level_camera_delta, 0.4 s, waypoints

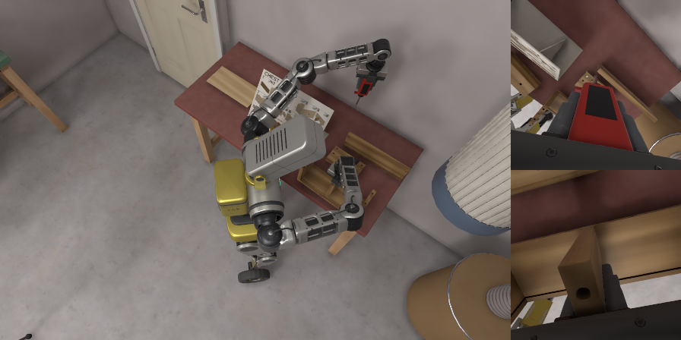R 357 1474 634, -1 100 0, 77 0 -63, 18. L 443 1140 937, -2 100 2, 98 2 -17, 42. Base. Camera 1580, -2 90 43, 100 2 0

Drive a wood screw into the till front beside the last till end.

R499437500500500500482 L499498499500500500490 B500500500
